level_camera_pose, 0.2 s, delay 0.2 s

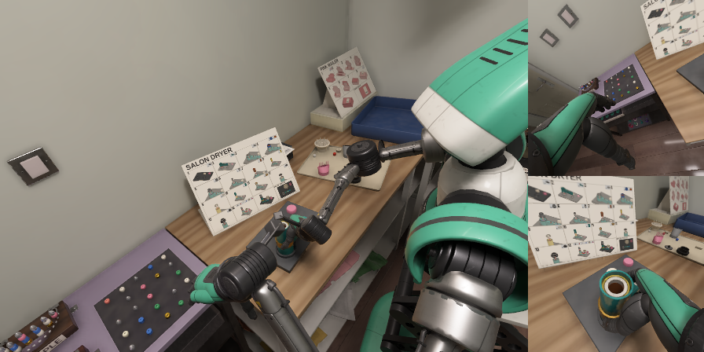R -34 719 610, -50 86 8, 17 1 98, 54, tips 15 11 124, 24 80 125, 6 81 125, -10 42 56, -22 41 51. L -150 521 293, 0 100 0, 85 0 -52, 96, tips 15 12 123, 21 -106 124, 4 -106 125, -13 -107 122, -28 -104 102. Base. Camera 799, -9 59 80, 99 15 0
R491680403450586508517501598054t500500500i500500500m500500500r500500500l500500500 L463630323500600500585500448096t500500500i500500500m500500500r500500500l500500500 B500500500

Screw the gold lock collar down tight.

R491680403450586506513501599056t500499500i500501500m500501500
